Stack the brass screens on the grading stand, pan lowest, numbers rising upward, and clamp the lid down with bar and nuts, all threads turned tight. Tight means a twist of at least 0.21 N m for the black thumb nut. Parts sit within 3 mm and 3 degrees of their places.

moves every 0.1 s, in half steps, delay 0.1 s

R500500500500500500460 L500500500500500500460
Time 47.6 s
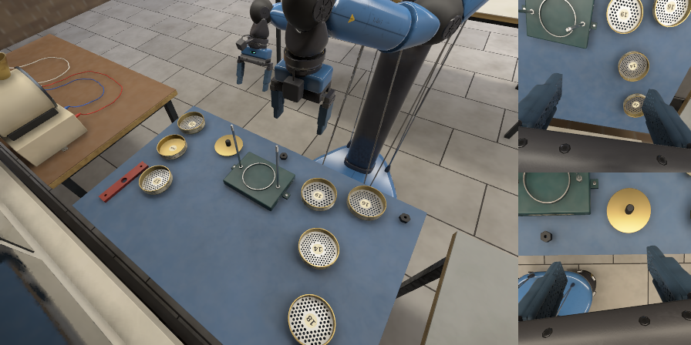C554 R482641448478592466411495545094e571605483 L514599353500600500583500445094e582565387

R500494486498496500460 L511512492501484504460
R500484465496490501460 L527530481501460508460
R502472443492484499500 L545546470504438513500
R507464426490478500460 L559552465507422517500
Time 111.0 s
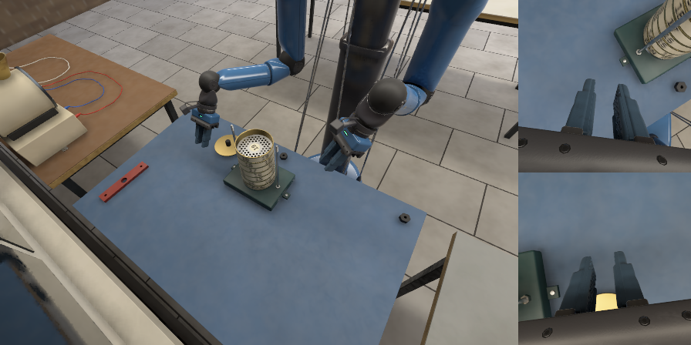C554 R431676412470587460420500560024e520632471 L537645355454588487472499596024e611632416

L584516424498468500500
L586516424498466500500
L586516424498466498500
L584516424498468498500
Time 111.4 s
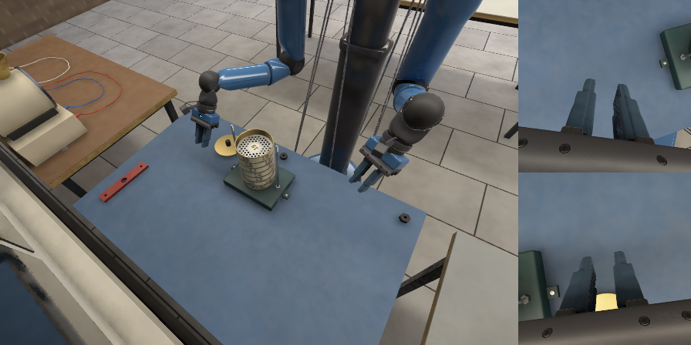C554 R431676412470587460420500560024e520632471 L558649337458587474446499584024e606631420

L586516424498468500500
L582516426498468500500
L568514439498474498500
L551508454498480498500
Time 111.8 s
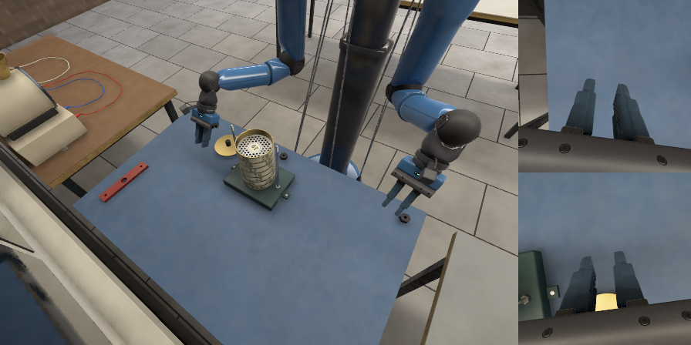C554 R431676412470587460420500560024e520632471 L576652321465587465429499570024e602632415

L528504475
hold
hold
hold
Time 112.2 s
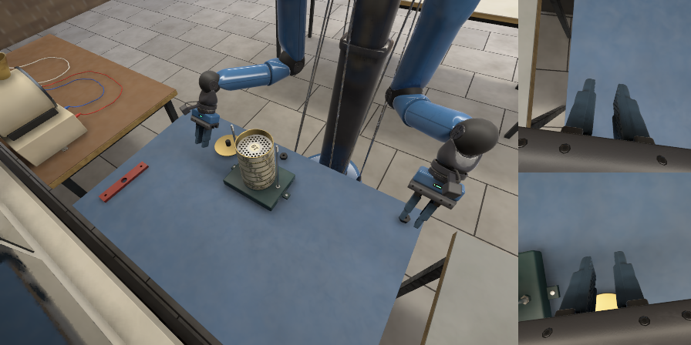C554 R431676412470587460420500560024e520632471 L581653317467586462424500565024e602632413

hold
B500499500
B501494500
B502484500
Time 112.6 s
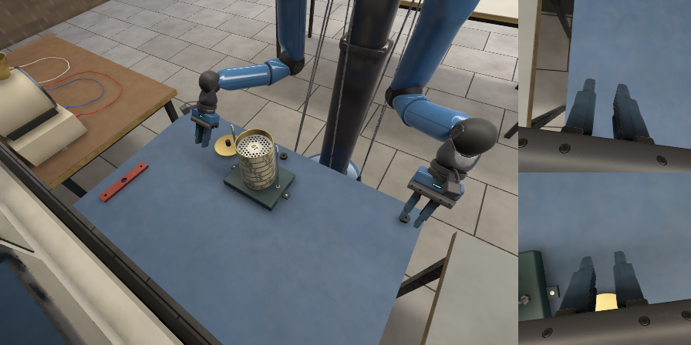C554 R431676412470587460420500560024e520632471 L581653317467586462424500565024e602632413

B502473500
B503463500
B504455500
B504449500
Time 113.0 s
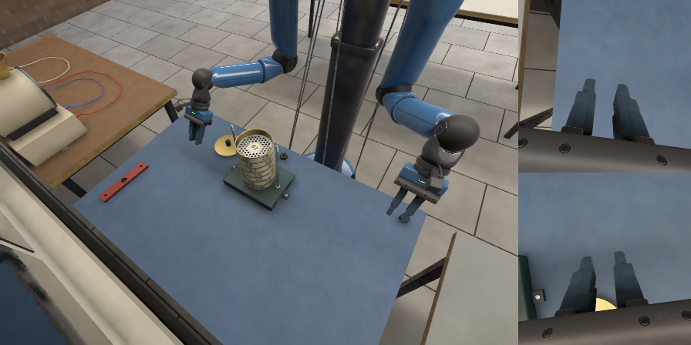C554 R420676419470587460420499560024e506632479 L570653323467586462424500565024e588632421

B504445501
L502500500 B505444501
B505446500
B504449500
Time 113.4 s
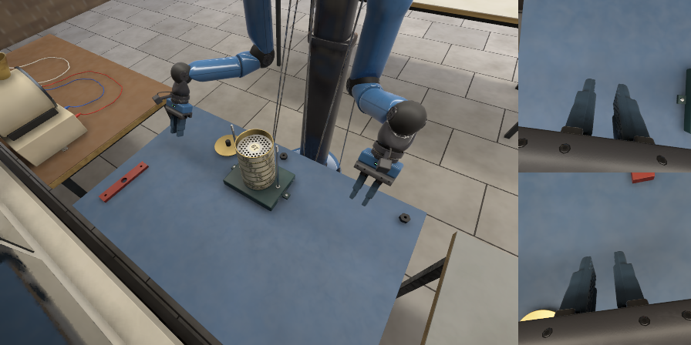C554 R401676430470587460420500560024e490632488 L551653335468586462424500565024e572632431

B504454501
B504463500
B503472500
B501483500
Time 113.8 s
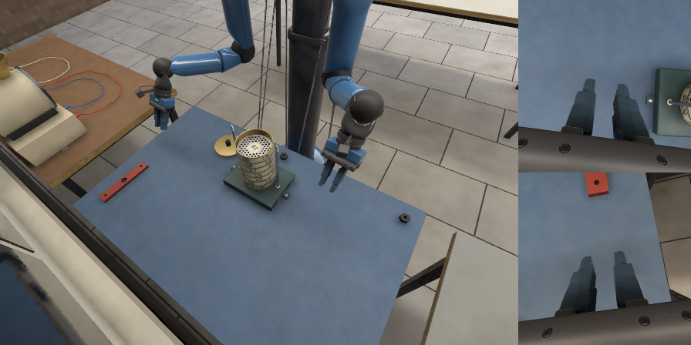C554 R381676441470587460420500560024e470632500 L532653346468587461424501565024e552632443

hold
hold
hold
hold
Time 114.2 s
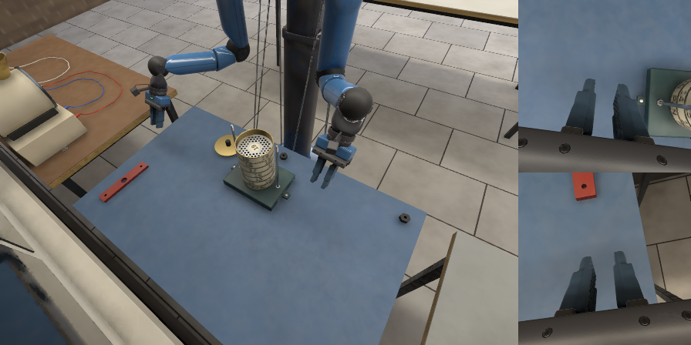C554 R380676442470587460420500560024e469632501 L530653347468586462424500565024e551632444

hold
hold
hold
hold
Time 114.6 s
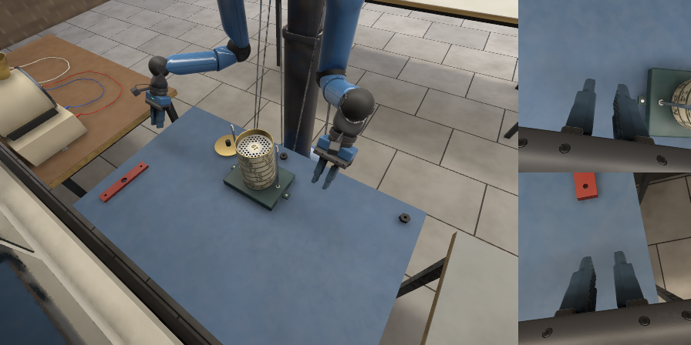C554 R380676442470587460420500560024e469632501 L530653347468586462424500565024e551632443

hold
R532502494502492500518
R563508489502482500500
R587512485502474498500
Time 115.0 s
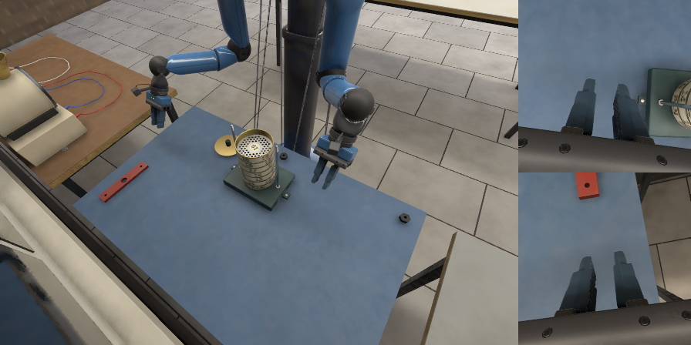C554 R382676441471587460418499558024e470632502 L530653347468586462424500565024e551632444

R600512482502470498500
R607514483502470498500
R607514485502470498500
R607514483502468498500
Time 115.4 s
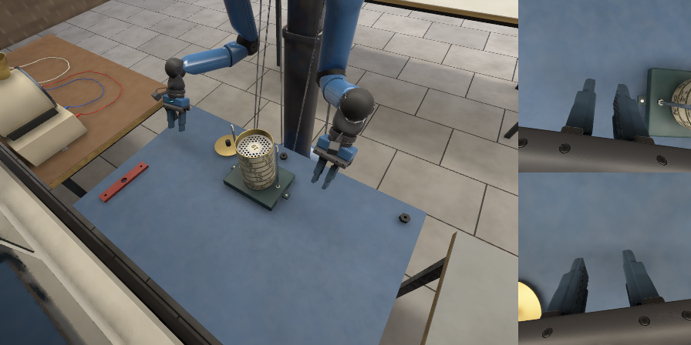C554 R406679438482588456407499537042e481630513 L530653347468586462424500565024e551632444

R607514483502468498500
R607514485502470500500
R607514485502470500500
R607514485502470498500
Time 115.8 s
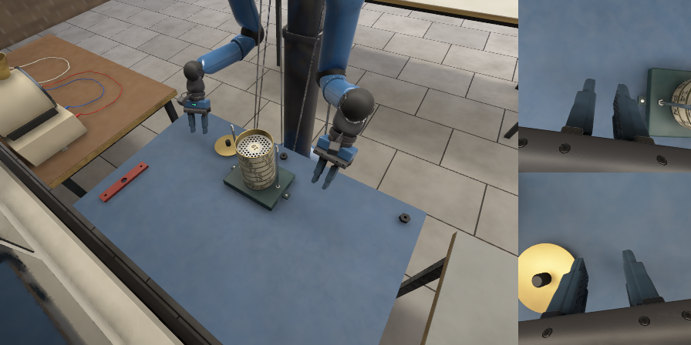C554 R430683434492589455401499514042e482626525 L530653347468586462424500565024e551632444

R601512484502470498500
R583510487502476498500
R561508491502482498500
R533504494
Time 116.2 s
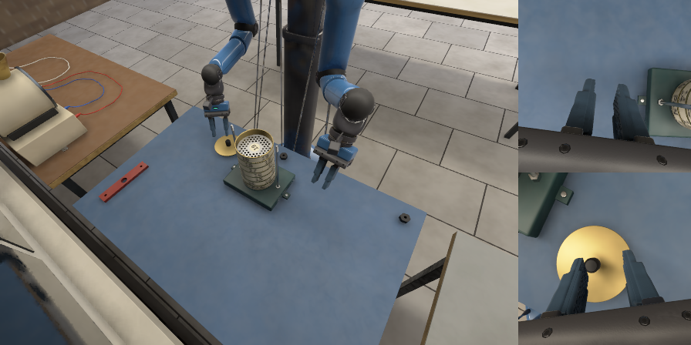C554 R448685431501590456400499497042e475625532 L530653347468586462424500565024e551632444

hold
R502500500
hold
R500502500
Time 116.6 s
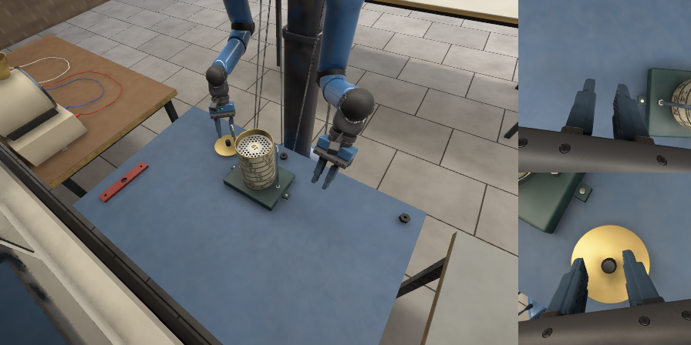C554 R452685431503590457400500492042e473625532 L530653347468586462424500565024e551632444

R496516501
R496530503498498500500
R496540503
R498542502
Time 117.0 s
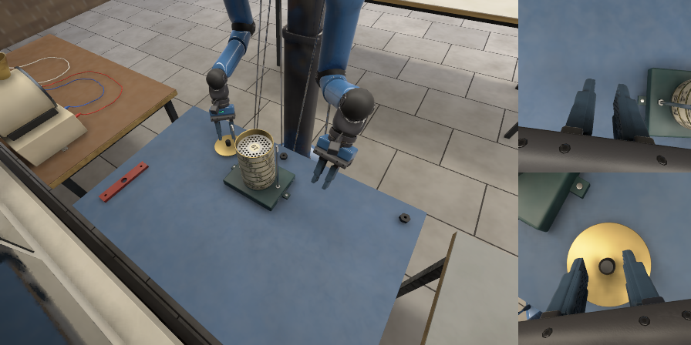C554 R452690431504590456400500492042e474625532 L530653347468586462424500565024e551632444

R500534500
R500524500
R500512500
hold
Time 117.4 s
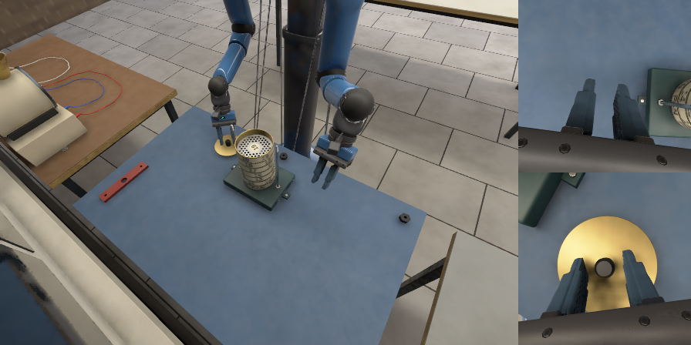C554 R452697431504590456400500492042e473626531 L530653347468586462424500565024e551632444

hold
R500500500500500500460
R500500500500500500460
R500500500500500500460
hold
R500500500500500500472
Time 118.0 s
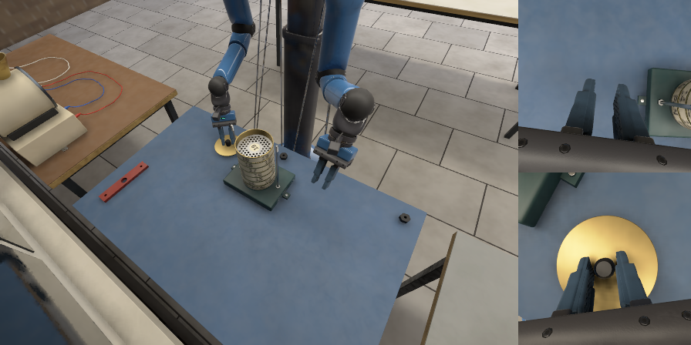C554 R451697431504590456400500492022e473626531 L530653347468586462424500565024e551632444

hold
R500494500
R502472500
R504446497500498500500
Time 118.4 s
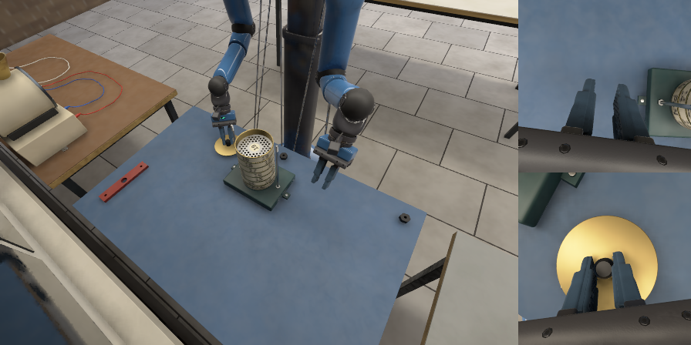C554 R452695431504590456400500492021e473626531 L530653347468586462424500565024e551632444

R515422491500494500500
R527406481498490500500
R536402475498486498500
R540402475500482498500
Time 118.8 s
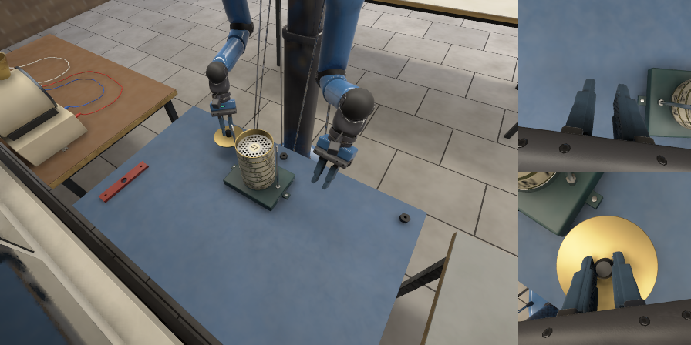C554 R456678428506589456401499486021e472625532 L530653347468586462424500565024e551632444

R540402475500480500500
R540404475500480500500
R544406474498480498500
R550408471498480498500
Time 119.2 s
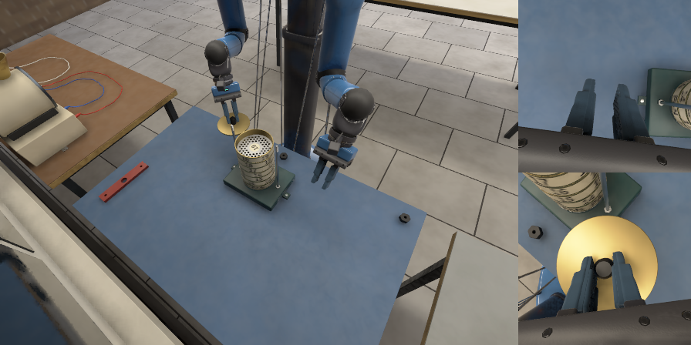C554 R464657423512589457404499472021e466628526 L530653347468586462424500565024e551632444

R559416465498480498500
R565426456498480498500
R567438443498480498500
R567450431498480498500
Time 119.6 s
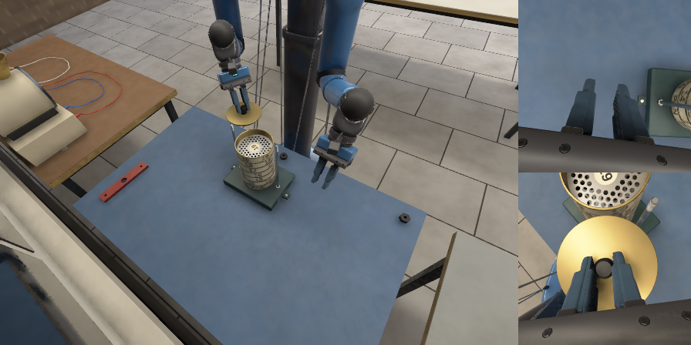C554 R477640415519588457409499458021e462632509 L530653347468586462424501565024e551632444

R553466420500478498500
R531480413500478500500
R508496409502478502500
R493510412504480501500
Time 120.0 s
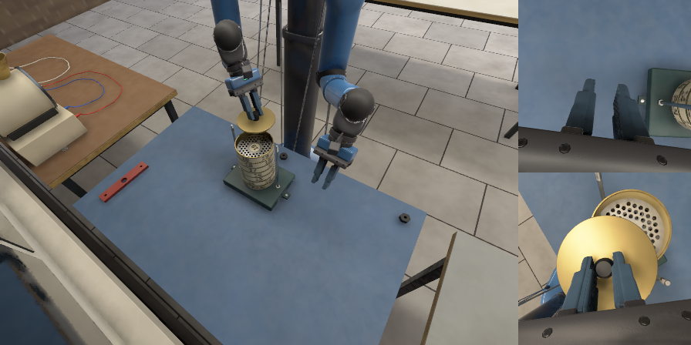C554 R487634394526589463418500442021e465631479 L530653347468586462424500565024e551632444

R488522433502486502500
R489528461500492502500
R493518485
R498506498
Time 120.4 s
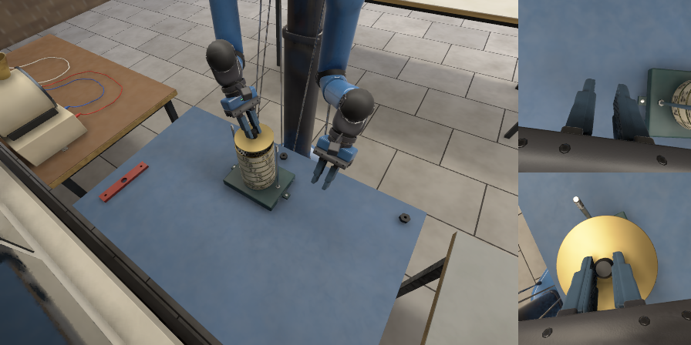C554 R485639384528590466423500436021e464629472 L530653347468587462424500565024e551632444

hold
hold
R500506498
R500514498
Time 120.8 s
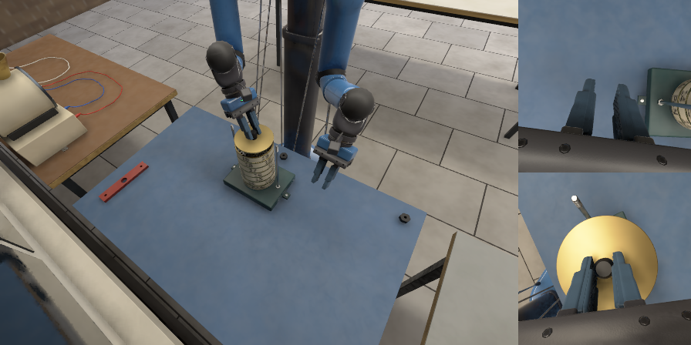C554 R485640384528590466423500436021e464629472 L530653347468586462424500565024e551632444

R498514500
R498512502
R500508502
R500504500500500500517
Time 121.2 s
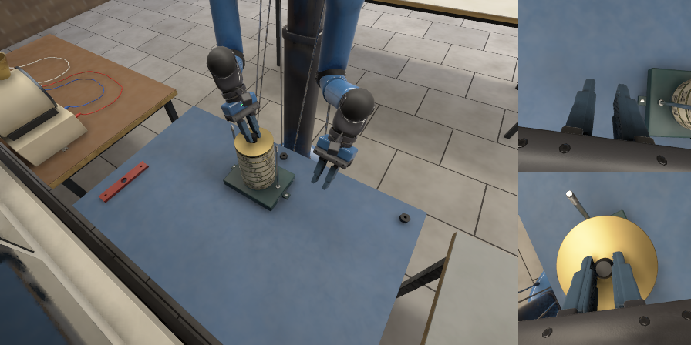C554 R485643384528590466423500436021e464629473 L530653347468586462424500565024e551632444

R500502500
hold
hold
hold
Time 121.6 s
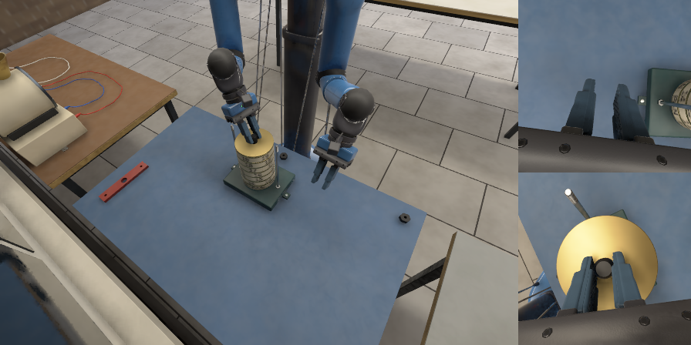C554 R485643384528590466423500436027e464629474 L530653347468586462424500565024e551632444

hold
hold
hold
R500474500
R496452499500500500517
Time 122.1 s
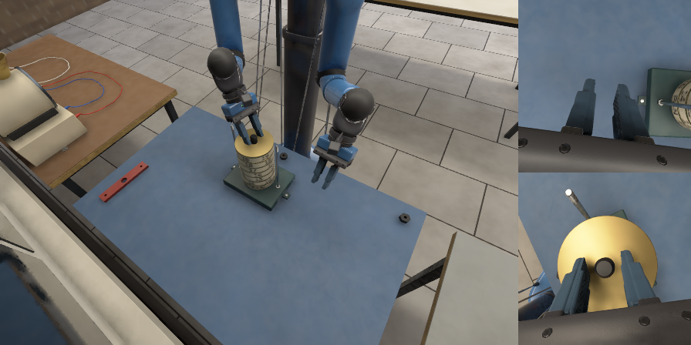C554 R485643384528590466423500436038e464629474 L530653347468586462424500565024e551632444

R477454496500506500500
R452472494500514500500
R424494493498520498500
R403512493498526498500
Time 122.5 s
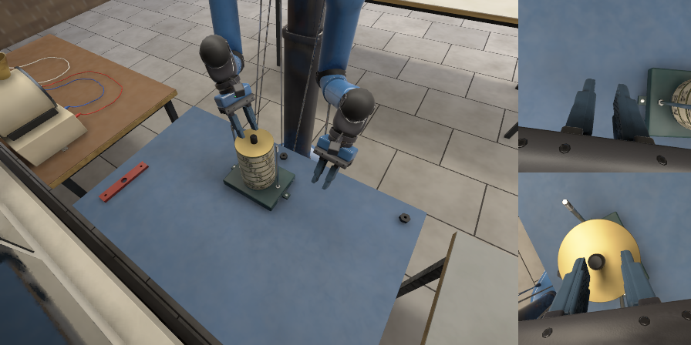C554 R479635383526590464420500440039e463628469 L530653347467586462424500565024e551632444

R395526494498528498500
R394532496498530500500
R396536498498530500500
R396536500498530500500
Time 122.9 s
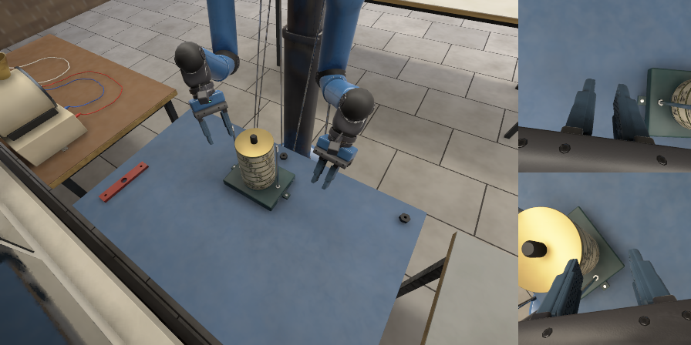C554 R457639382520589458409500458055e458629473 L530653347468586462424500565024e551632444

R397538504498528500500
R396542508498528500500
R396542510496530501500
R396542510496530503500
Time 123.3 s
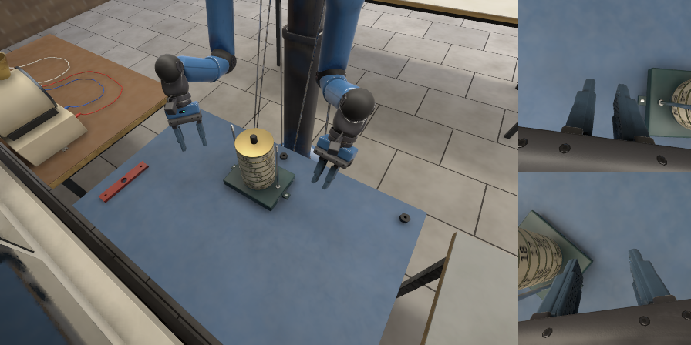C554 R434648383511588454402501479055e455630477 L530653347467586462424500565024e551632444

R398544508498530502500
R398544508498530500500
R398544508498530500500
R398544508496530503500
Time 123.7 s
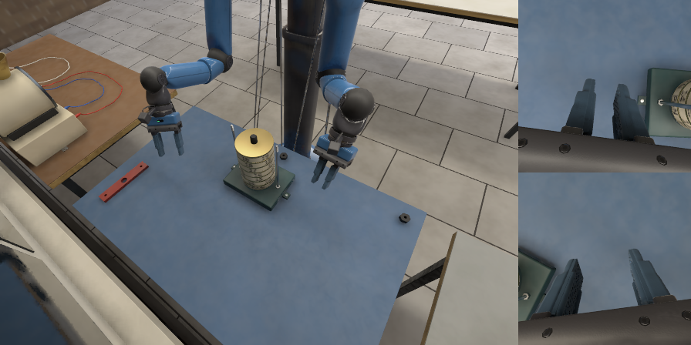C554 R409659385499587451400501504055e450630479 L530653347467586462424500565024e551632444

R398544508496530503500
R398546508498530502500
R397546506498530502500
R397546506496530503500
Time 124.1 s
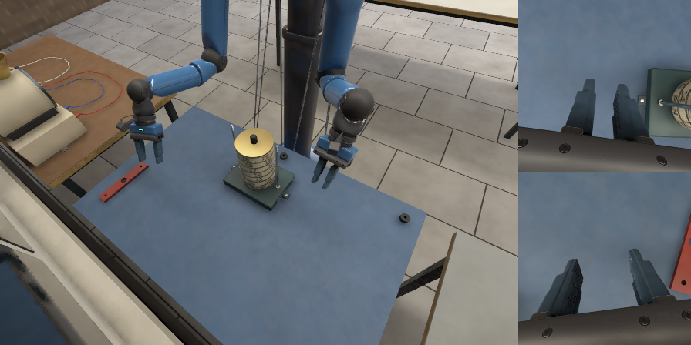C554 R389668387488586451403500523055e446629477 L530653347468586462424500565024e551632444

R398544508496530503500
R398546508496530503500
R400546508496530503500
R404544507498528502500
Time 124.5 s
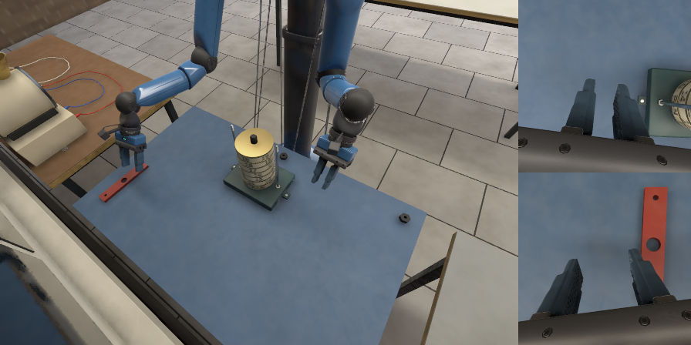C554 R367678389477585453410500545055e437625473 L530653347468586462424500565024e551632444

R419534504498524502500
R441524502498518502500
R472514501
R492502501500502502500
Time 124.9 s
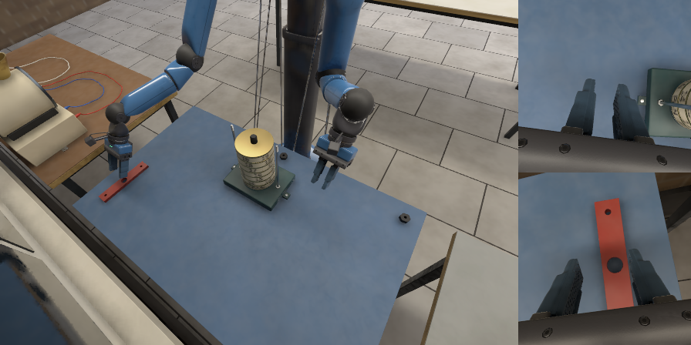C554 R348687390468584456420501560055e426619466 L530653347468586462424500565024e551632444

R500498500
hold
hold
R498516502500502500500
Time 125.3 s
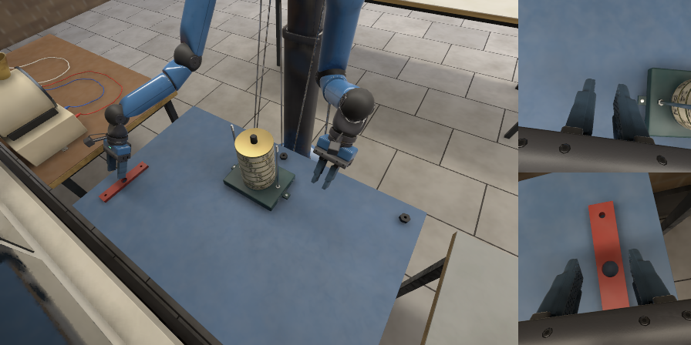C554 R348687390467584457420500560055e426619466 L530653347468586462424500565024e551632444

R499534504
R499546504
R500548502
R500540500
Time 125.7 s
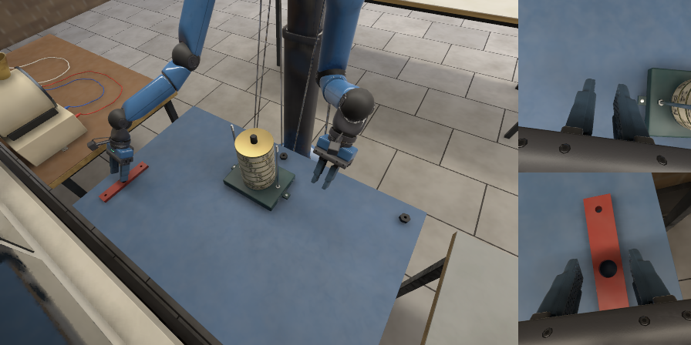C554 R348693391467584457421500561055e424617465 L530653347468586462424500565024e551632444

R500526500
R500512502
hold
R502500500
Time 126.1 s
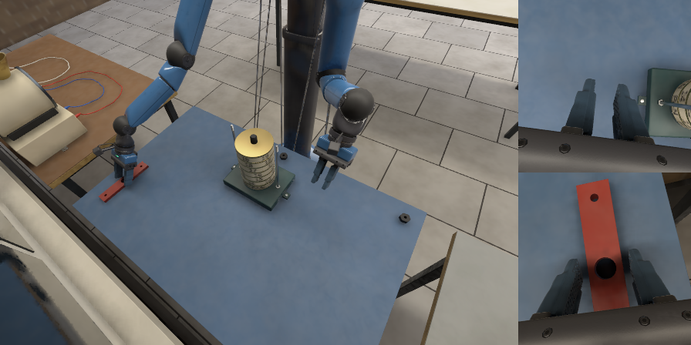C554 R348700391467584457421500561055e422615463 L530653347468586462424500565024e551632444

R502500500500502500460
R500500500500502500460
R500500500500500500460
hold
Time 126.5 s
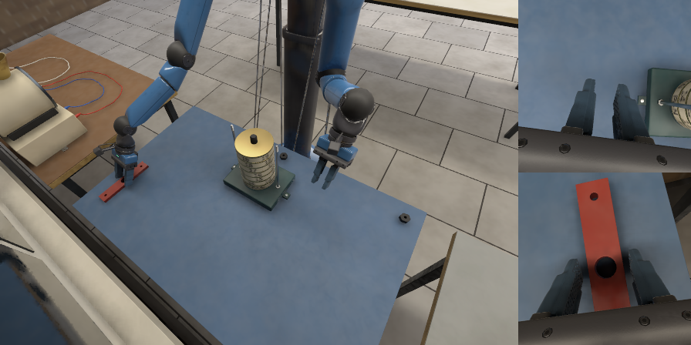C554 R348700391466584457421500562055e422615463 L530653347468586462424500565024e551632444

R500498500500500500460
R500498500500500500460
R500494500
R504474499500498500500
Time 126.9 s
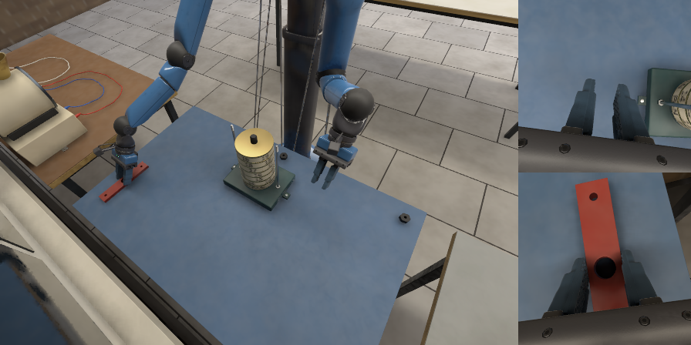C554 R348700391466584457421500562040e422615463 L530653347468586462424500565024e551632444

R512452500500496500500
R538438499500488500500
R564432497500478500500
R584434495498470500500
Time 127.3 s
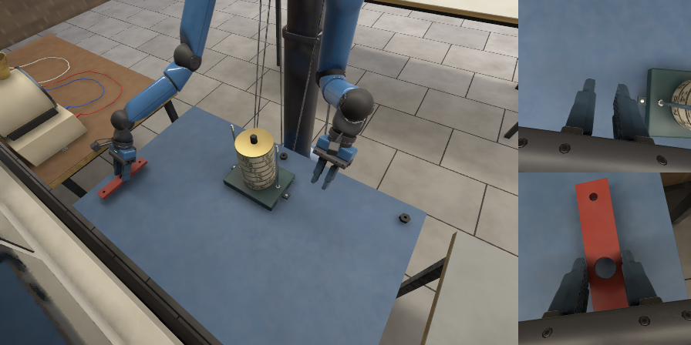C554 R353690391470584456417500556040e431622470 L530653347468587462424500565024e551632443

R594440493498466500500
R601448494500466500500
R600450492500464500500
R600452492500464498500
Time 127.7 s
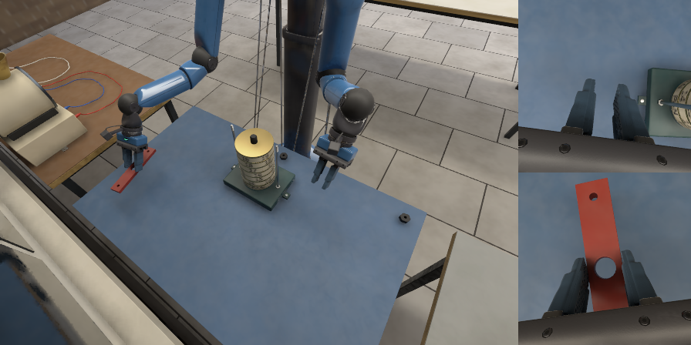C554 R374677390481584449406499534040e443628477 L530653347468587462424500565024e551632443

R602450492500464498500
R603450494500464500500
R603450494500464500500
R603450494500464498500
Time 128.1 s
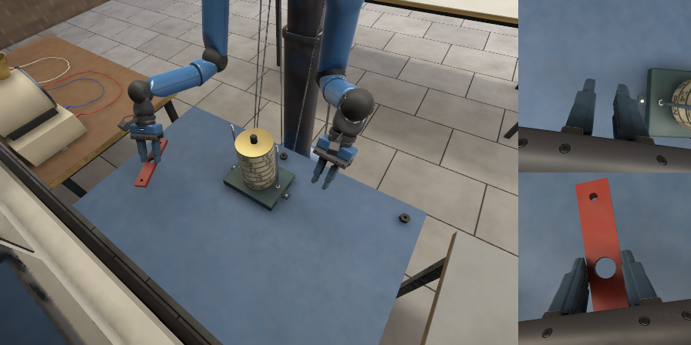C554 R393667388493584446401499512040e448630480 L530653347468587462424500565024e551632443

R602448492500464498500
R601450494500462500500
R602450492500462500500
R602450492500464498500
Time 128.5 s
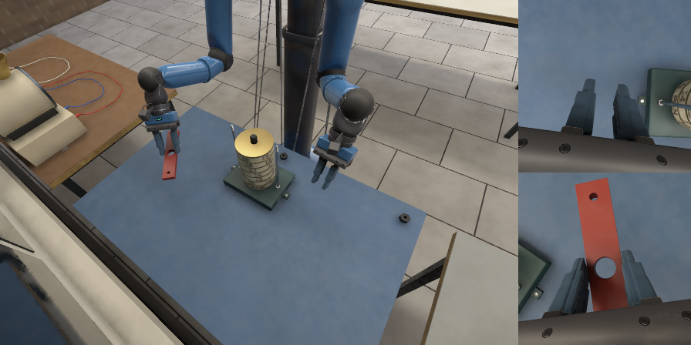C554 R418655387509584447402499481040e453631482 L530653347468587462424500565024e551632444

R603448494500464498500
R603450494500462498500
R603452494500464498500
R603454494500464500500
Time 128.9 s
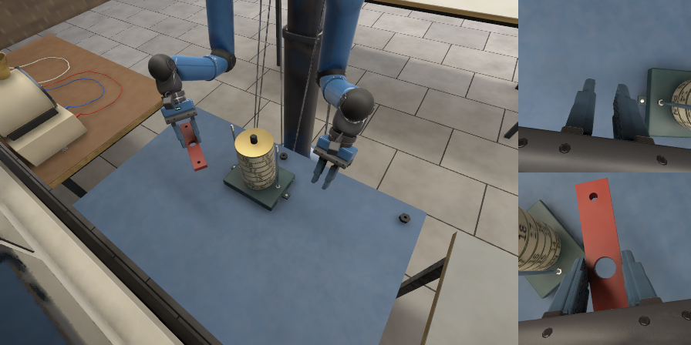C554 R437646386522584451409500459040e455631480 L530653347468586462424500565024e551632444

R604458494500464500500
R607462495500466498500
R609464495500466498500
R607470497500466498500
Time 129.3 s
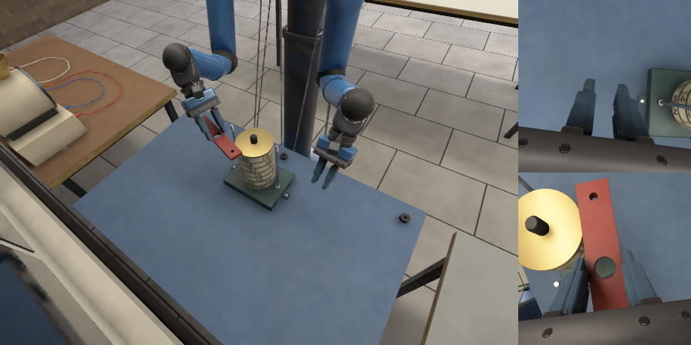C554 R463636385535585460425500434040e458629473 L530653347468587462424500565024e551632444

R603476498498468498500
R583494498498476498500
R557506498500484498500
R528506499500490498500
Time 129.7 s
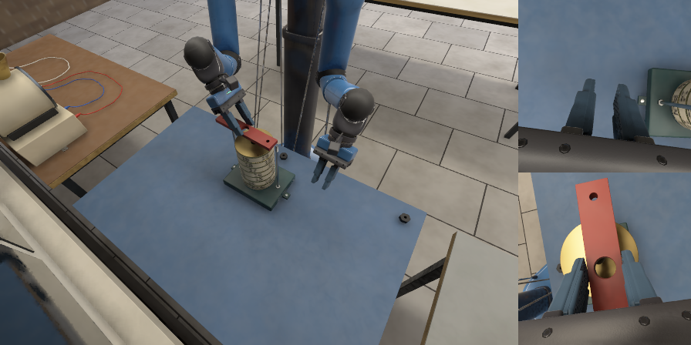C554 R482633384542584467440499420040e461628470 L530653347468586462424500565024e551632444

R508502501500496498500
R500500500
R500498500
hold
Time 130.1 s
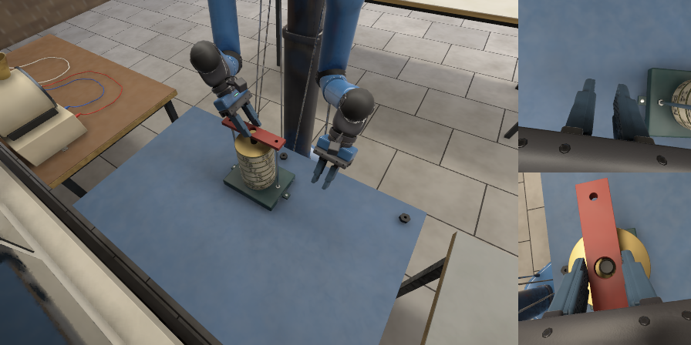C554 R484634384544584468442500419040e462628470 L530653347468586462424500565024e551632444

hold
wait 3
R500500500
R502504500500502500500
R502506502
